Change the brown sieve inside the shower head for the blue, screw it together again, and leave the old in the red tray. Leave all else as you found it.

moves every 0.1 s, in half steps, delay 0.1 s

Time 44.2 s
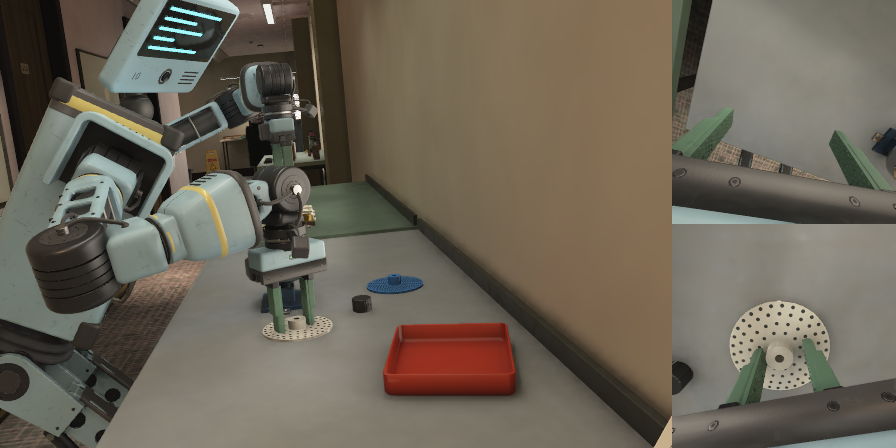C510 R474581488501600500416501446041e410541447 L465535614500600500526500403110e432492683

R500466500
R501434502
R498410508
R497400523
R493404536
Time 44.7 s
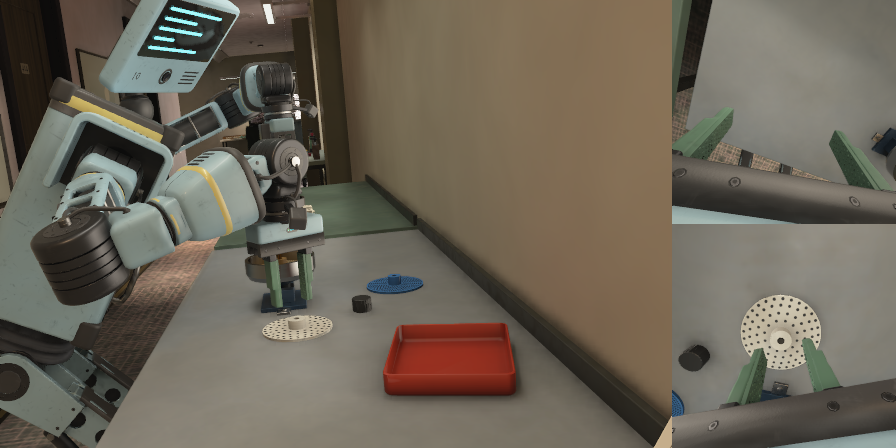C510 R474568489501600500416501446041e413538446 L465535614500600500526500403110e432492683

R491416556
R488430574
R482452589
R480474597
R481496599502502499500
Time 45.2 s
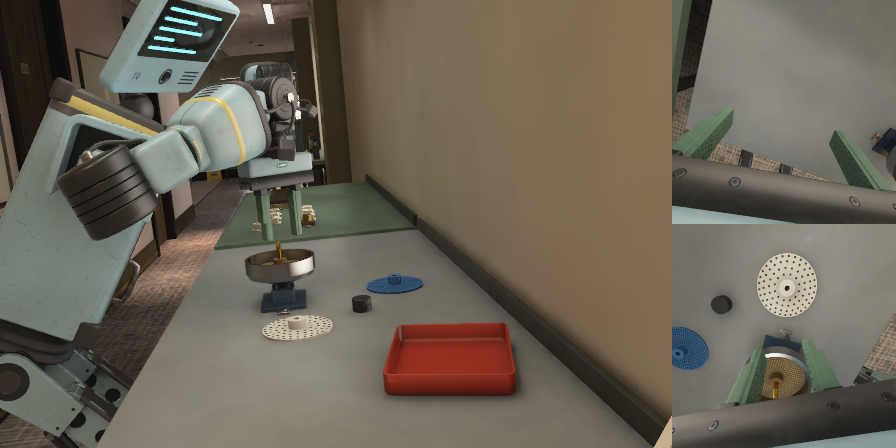C510 R471547507500600500416500446041e425516448 L465535614500600500526500403110e432492683

R484516592
R489542564e535458528
R493564536e525494515
R497568515e515512505
R499562503e507518500
